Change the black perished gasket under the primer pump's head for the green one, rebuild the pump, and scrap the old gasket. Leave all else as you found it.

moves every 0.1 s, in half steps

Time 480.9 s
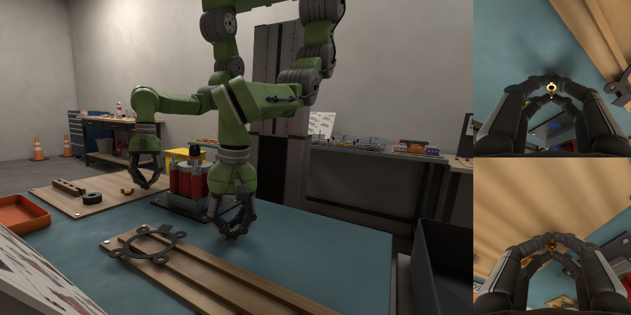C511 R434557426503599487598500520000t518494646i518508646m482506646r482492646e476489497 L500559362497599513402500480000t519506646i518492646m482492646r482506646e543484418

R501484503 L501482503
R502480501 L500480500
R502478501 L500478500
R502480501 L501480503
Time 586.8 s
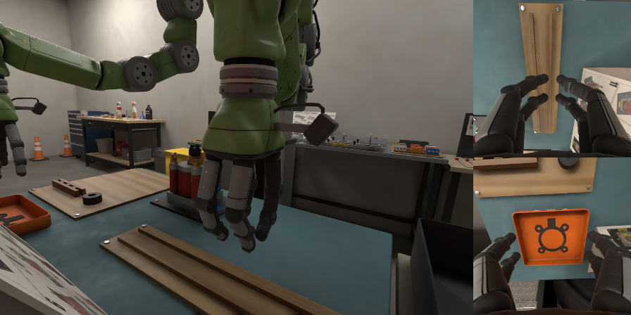C511 R379532372500600499582500443114t518435647i518565646m482565646r482435646e428478432 L504534314500600500444500417012t518514647i518486647m482486647r482514647e528488385

R520468530
R510484516
hold
hold
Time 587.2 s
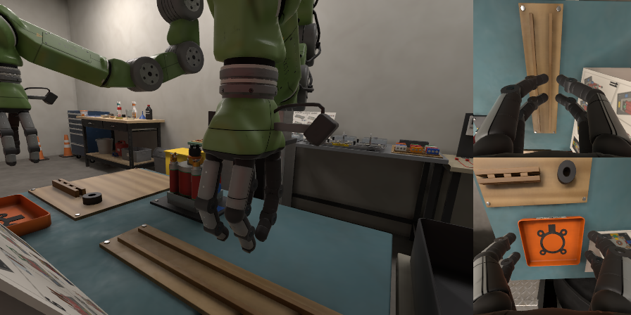C511 R381527376500600499582500443114t518435647i518565646m482565646r482435646e430477435 L504534314500600500444500417012t518514647i518486647m482486647r482514647e528488385

hold
R501498503 Lt500502500i500497500m500498500r500502500
Lt500508500i500492500m500492500r500508500
Lt500513500i500487500m500487500r500513500
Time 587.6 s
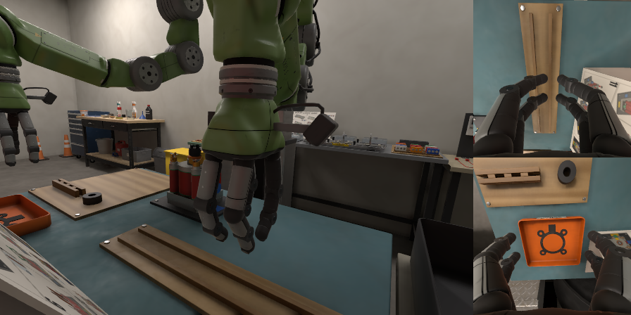C511 R381527376500600500582500443114t518435647i518565646m482565646r482435646e430477435 L504534314500600500444500417017t518517647i518484647m482484647r482516647e528488385

Lt500516500i500483500m500483500r500517500
Lt500516500i500482500m500482500r500518500
Lt500511500
hold
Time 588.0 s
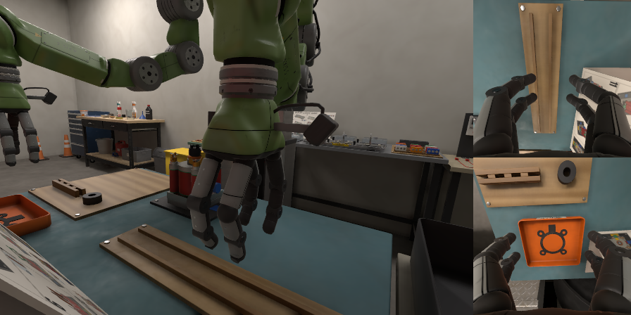C511 R381528376500600500582500443114t518435647i518565646m482565646r482435646e430477435 L504534314500600500444500417055t518536647i518465647m482465647r482535647e528488385

hold
hold
hold
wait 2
L502492501
